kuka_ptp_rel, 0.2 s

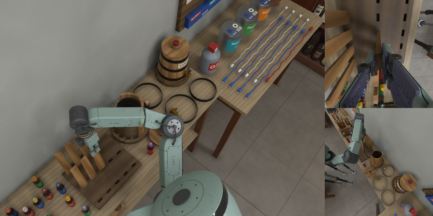R joints 25 123 -69 95 -47 109 143, 558 226 199, -12 -6 -99, -85 -50 14, 10. Torso joints 611. Base. Camera -23 193 1496, 46 -21 -86, -33 -94 6

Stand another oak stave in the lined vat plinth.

PTP_REL {A1 -0.87, A2 -0.90, A3 1.16, A4 -1.05, A5 -2.16, A6 2.34, A7 -7.69}
GRIP(0.0)
